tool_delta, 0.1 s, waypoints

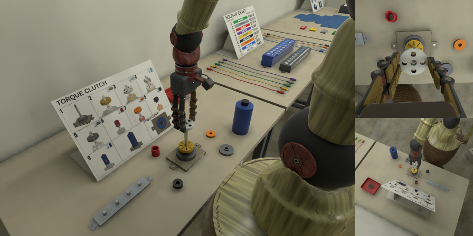R 21 466 609, 0 100 0, 65 0 76, 54. Base. Camera 638, -1 60 80, 100 2 0

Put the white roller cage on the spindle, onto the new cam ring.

R500500503499500499493 B501499500
